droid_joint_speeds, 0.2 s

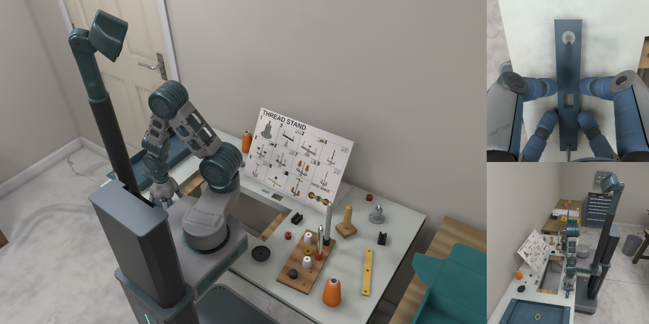R joints -19 -86 29 136 0 16 149, 147 314 19, 0 0 -100, 73 -69 0, 44, tips 0 -31 157, 33 0 157, 0 33 157, -33 0 157. Torso joints 581. Base. Camera -483 -707 1206, 56 52 -65, 64 -76 -7

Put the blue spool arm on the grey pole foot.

[0.00, 0.00, 0.00, 0.00, 0.00, 0.00, 0.00, 0.78, 0.000, -0.006, 0.001, -0.005, 0.000, 0.000, 0.000, -0.005, 0.001, 0.018, 0.000, 0.000, 0.000, 0.000, 0.000, 0.00]
